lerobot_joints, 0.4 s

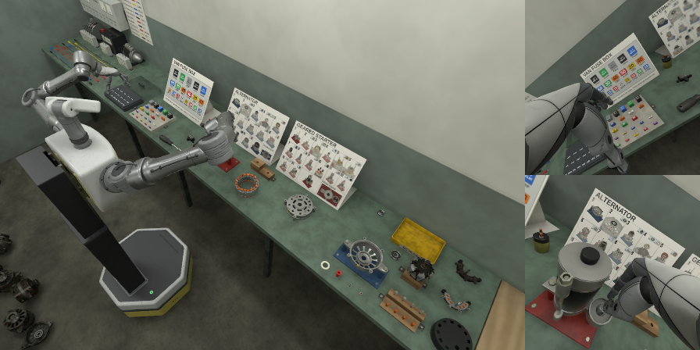R joints 107 69 -111 105 -104 41 -111, 633 -203 162, 0 11 -99, 100 4 0, 1, tips 16 37 134, 17 61 136, 7 48 72, -11 45 64. L joints -10 85 43 138 87 -89 42, 432 457 305, 0 0 -100, -100 0 0, 104, tips 9 10 133, 25 -112 135, 6 -113 135, -11 -113 131. Torso joints 704. Base. Camera -121 -1107 1254, 50 43 -76, 67 -74 2
{"right_j1.pos": 107.3, "right_j2.pos": 68.9, "right_j3.pos": -110.8, "right_j4.pos": 105.5, "right_j5.pos": -104.4, "right_j6.pos": 41.2, "right_j7.pos": -111.1, "right_grip.pos": 1, "right_thumb_x.pos": 16.4, "right_thumb_y.pos": 37.5, "right_thumb_z.pos": 134.4, "right_index_x.pos": 17.2, "right_index_y.pos": 61.3, "right_index_z.pos": 135.8, "right_middle_x.pos": 6.9, "right_middle_y.pos": 48.2, "right_middle_z.pos": 71.6, "right_ring_x.pos": -10.6, "right_ring_y.pos": 45.2, "right_ring_z.pos": 63.7, "left_j1.pos": -9.7, "left_j2.pos": 85.1, "left_j3.pos": 43.3, "left_j4.pos": 138.0, "left_j5.pos": 86.5, "left_j6.pos": -88.9, "left_j7.pos": 42.4, "left_grip.pos": 100, "left_thumb_x.pos": 8.8, "left_thumb_y.pos": 9.9, "left_thumb_z.pos": 133.1, "left_index_x.pos": 24.9, "left_index_y.pos": -112.5, "left_index_z.pos": 134.8, "left_middle_x.pos": 6.5, "left_middle_y.pos": -112.6, "left_middle_z.pos": 135.3, "left_ring_x.pos": -11.4, "left_ring_y.pos": -113.3, "left_ring_z.pos": 131.3, "t1.pos": 704.4, "forward.pos": 0.0, "left.pos": 0.0, "turn_left.pos": 0.0}

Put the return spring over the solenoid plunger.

{"right_j1.pos": 106.3, "right_j2.pos": 68.4, "right_j3.pos": -110.8, "right_j4.pos": 105.8, "right_j5.pos": -106.4, "right_j6.pos": 40.8, "right_j7.pos": -109.4, "right_grip.pos": 0, "right_thumb_x.pos": 15.3, "right_thumb_y.pos": 44.4, "right_thumb_z.pos": 132.6, "right_index_x.pos": 18.2, "right_index_y.pos": 55.0, "right_index_z.pos": 133.9, "right_middle_x.pos": 6.9, "right_middle_y.pos": 48.1, "right_middle_z.pos": 71.3, "right_ring_x.pos": -10.6, "right_ring_y.pos": 45.3, "right_ring_z.pos": 63.7, "left_j1.pos": -9.7, "left_j2.pos": 85.1, "left_j3.pos": 43.3, "left_j4.pos": 138.0, "left_j5.pos": 86.5, "left_j6.pos": -88.9, "left_j7.pos": 42.4, "left_grip.pos": 100, "left_thumb_x.pos": 8.8, "left_thumb_y.pos": 9.9, "left_thumb_z.pos": 133.1, "left_index_x.pos": 24.9, "left_index_y.pos": -112.5, "left_index_z.pos": 134.8, "left_middle_x.pos": 6.5, "left_middle_y.pos": -112.5, "left_middle_z.pos": 135.3, "left_ring_x.pos": -11.4, "left_ring_y.pos": -113.3, "left_ring_z.pos": 131.3, "t1.pos": 704.4, "forward.pos": 0.0, "left.pos": 0.0, "turn_left.pos": 0.0}
